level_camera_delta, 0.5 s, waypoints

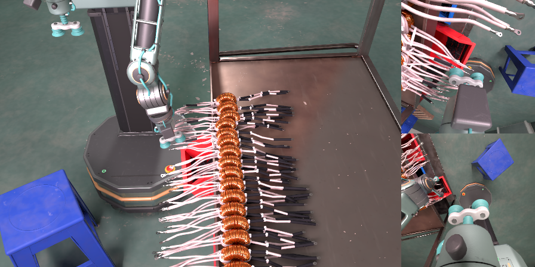R -348 477 849, 0 100 0, -100 0 0, 40. L -121 826 802, 19 98 1, -95 19 -26, 40. Camera 847, -3 70 71, 100 4 0

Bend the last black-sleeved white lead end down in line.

R500500500 L453437508499502520500
